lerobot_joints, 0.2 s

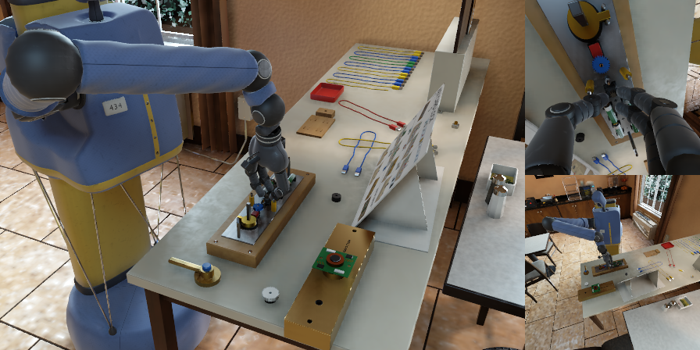R joints 117 21 -109 112 -61 28 10, 634 64 73, -15 18 -97, -98 9 17, 11, tips 0 -17 176, 15 16 178, -15 16 178. Torso joints 486. Base. Camera 1390 -781 816, -58 63 -52, 74 67 -1
{"j1.pos": 117.0, "j2.pos": 21.1, "j3.pos": -108.7, "j4.pos": 111.7, "j5.pos": -61.4, "j6.pos": 28.4, "j7.pos": 9.9, "grip.pos": 7, "thumb_x.pos": 0.0, "thumb_y.pos": -17.4, "thumb_z.pos": 175.9, "index_x.pos": 15.2, "index_y.pos": 16.1, "index_z.pos": 177.8, "middle_x.pos": -15.2, "middle_y.pos": 15.7, "middle_z.pos": 177.8, "t1.pos": 485.7, "forward.pos": 0.0, "left.pos": 0.0, "turn_left.pos": 0.0}

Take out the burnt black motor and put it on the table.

{"j1.pos": 116.8, "j2.pos": 21.2, "j3.pos": -108.7, "j4.pos": 111.8, "j5.pos": -61.4, "j6.pos": 28.2, "j7.pos": 9.9, "grip.pos": 5, "thumb_x.pos": 0.0, "thumb_y.pos": -16.4, "thumb_z.pos": 175.9, "index_x.pos": 15.2, "index_y.pos": 13.9, "index_z.pos": 177.1, "middle_x.pos": -15.2, "middle_y.pos": 14.7, "middle_z.pos": 177.8, "t1.pos": 485.7, "forward.pos": 0.0, "left.pos": 0.0, "turn_left.pos": 0.0}
